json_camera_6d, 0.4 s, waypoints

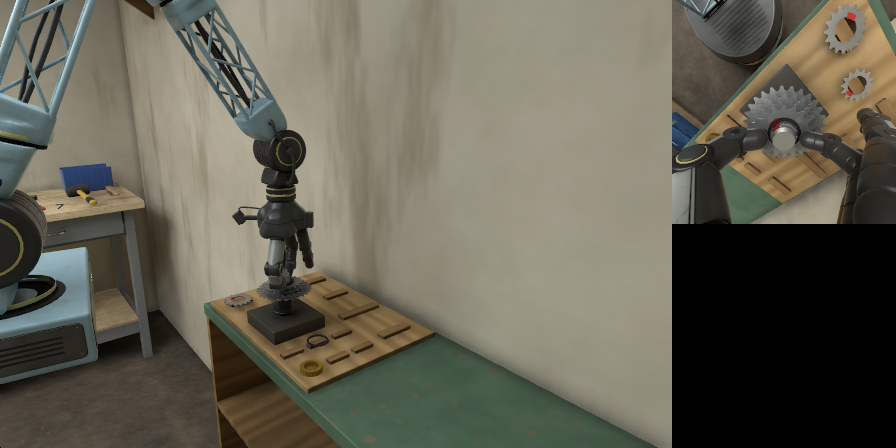R -109 120 992, 1 96 27, 16 -27 95, 37, tips 0 -31 157, 30 102 173, 0 29 160, -30 109 170. Camera 505, -2 -96 -28
{"arm": {"position": [-0.109, 0.120, 0.992], "rotation": [-0.987, -0.035, 0.156, 0.159, -0.268, 0.950], "gripper": 0.037, "thumb": [0.000, -0.031, 0.157], "index": [0.030, 0.102, 0.173], "middle": [0.000, 0.029, 0.160], "ring": [-0.030, 0.109, 0.170]}}

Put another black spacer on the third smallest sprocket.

{"arm": {"position": [-0.109, 0.120, 0.992], "rotation": [-0.987, -0.035, 0.155, 0.159, -0.267, 0.950], "gripper": 0.046, "thumb": [0.000, -0.034, 0.157], "index": [0.030, 0.103, 0.172], "middle": [0.000, 0.036, 0.161], "ring": [-0.030, 0.110, 0.169]}}
